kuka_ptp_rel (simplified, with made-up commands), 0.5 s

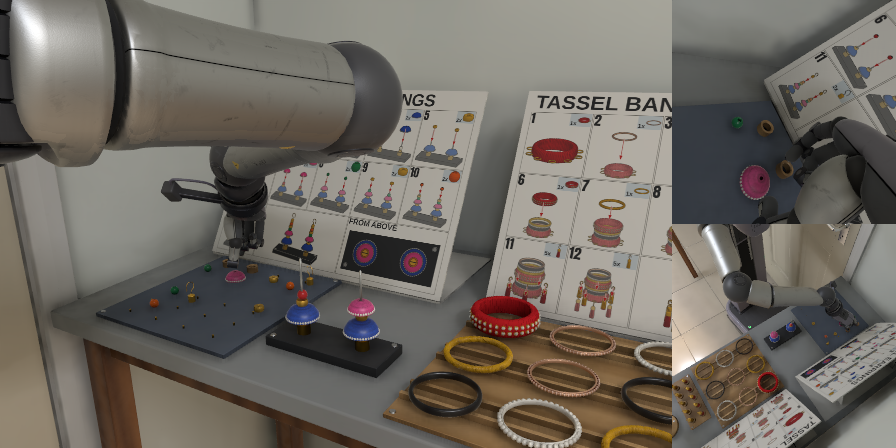R joints 82 26 77 83 59 42 -126, 574 39 834, -6 13 -99, 93 37 -1, 23, tips 13 14 91, 14 64 91, 5 36 62, -8 34 55. Torso joints 768. Base. Camera -114 -461 1143, 86 42 -29, 43 -90 -3

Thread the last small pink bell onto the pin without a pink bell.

PTP_REL {A1 -0.06, A2 -0.30, A3 -0.09, A4 -0.42, A5 0.09, A6 -0.14, A7 -0.08}
GRIP(23.7)
